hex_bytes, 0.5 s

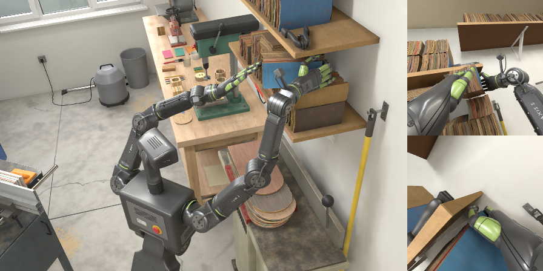R 307 685 1274, 14 -2 99, 97 -22 -14, 0, tips 57 87 74, 22 93 106, 4 89 112, -14 85 106, -40 123 85. L 112 774 1256, 86 30 -41, -39 91 -15, 29, tips 55 -104 75, 27 -141 100, 4 -154 101, -18 -144 99, -40 -121 87. Camera 1467, -5 60 80, 100 9 0

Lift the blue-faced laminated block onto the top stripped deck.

8C35B573C7A47DE8DDFFF8008008008008008008008008008008008008008008008DE9176227CB88183BD9D8008008008008008007FB81B8107FC7F27F1800800800
